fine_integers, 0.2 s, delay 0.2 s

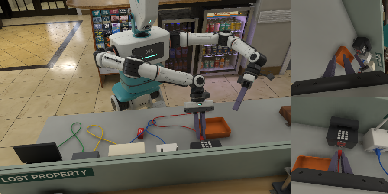R 615 2 47, 52 -23 -82, -41 -91 0, 14. L 598 234 107, 21 -59 -78, 40 -67 62, 28. Base. Camera 1081 -514 762, -72 37 -59, 48 87 -5
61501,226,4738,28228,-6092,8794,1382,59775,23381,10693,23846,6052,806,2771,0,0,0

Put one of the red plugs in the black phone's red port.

61737,102,4504,28251,-6097,8813,0,59752,23390,10711,23842,6043,800,2771,4,2,1
